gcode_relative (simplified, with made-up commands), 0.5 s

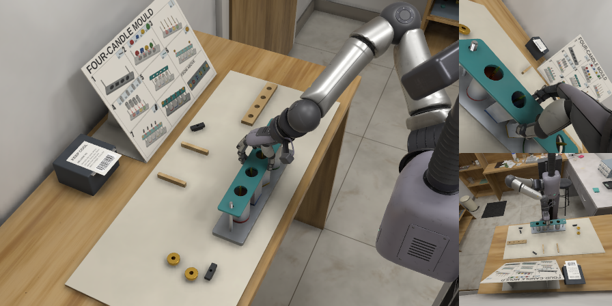R 441 -81 115, 0 0 -100, 100 0 0, 51, tips 12 7 105, 20 70 105, 5 70 105, -8 37 46. Base. Camera 123 739 1063, 30 -63 -72, -90 -43 0

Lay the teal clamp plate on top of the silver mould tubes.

G91 G1 X-0.2 Y0.7 Z-4.2 A0.0 B0.0 C0.0 S55.8
M100 (thumb) -0.4 -25.2 2.8
M100 (index) 0.7 14.3 1.0
M100 (middle) 0.0 15.2 2.3
